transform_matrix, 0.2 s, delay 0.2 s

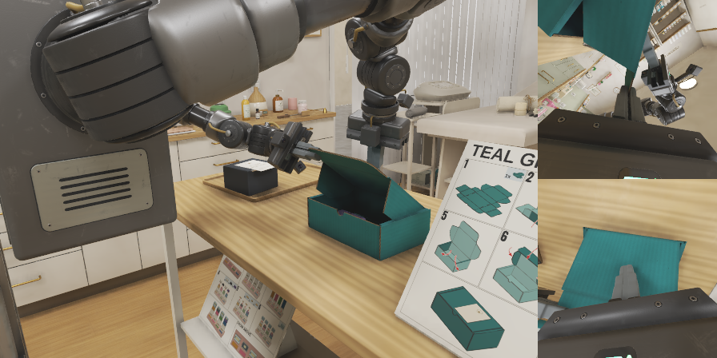R 604 -50 1030, 12 20 -97, 35 -93 -15, 0. L 529 46 1066, -1 -100 0, 61 -1 79, 2. Base. Camera -37 -651 1271, 52 81 -28, 83 -55 -5
right matrix: 0.930 0.346 0.122 0.604 0.319 -0.927 0.198 -0.050 0.182 -0.145 -0.973 1.030; gripper: 0.000
left matrix: 0.789 0.615 -0.012 0.529 -0.010 -0.006 -1.000 0.046 -0.615 0.789 0.002 1.066; gripper: 0.002
base: 0.000 0.000 0.000

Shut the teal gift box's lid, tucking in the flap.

right matrix: 0.930 0.346 0.122 0.605 0.318 -0.927 0.198 -0.050 0.182 -0.145 -0.973 1.030
left matrix: 0.933 0.360 -0.003 0.524 -0.004 0.000 -1.000 0.046 -0.360 0.933 0.002 1.056; gripper: 0.000
